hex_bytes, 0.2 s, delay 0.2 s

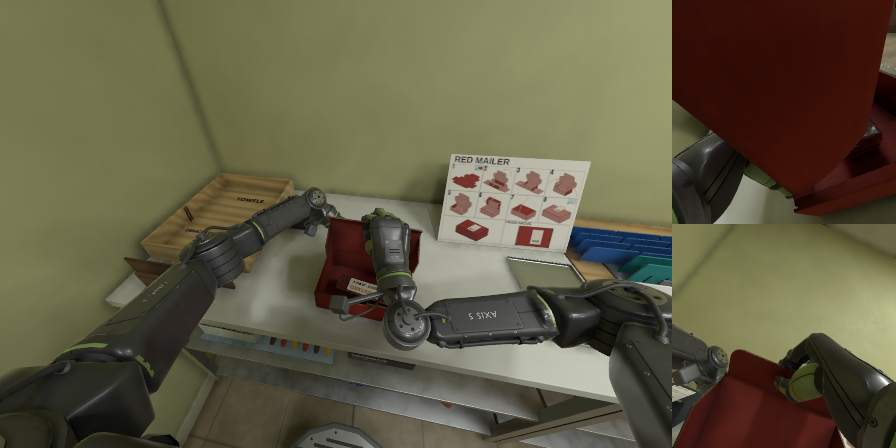R 71 327 376, -16 40 90, 10 -90 42, 0, tips 16 39 123, 22 53 126, 4 51 125, -13 49 122, -28 51 109. L 62 538 461, 16 98 -11, -97 17 17, 96, tips 15 12 123, 21 -105 124, 4 -106 126, -13 -107 122, -28 -103 103. Base. Camera 580, 0 66 75, 100 0 0

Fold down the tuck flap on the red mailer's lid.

7FC7788216CD7EA796FFF8007F37FD8008008007FB7F67ED7FF7F37F68008008007FC804802800800800000800800800800800800800800800800800800800800800800800800
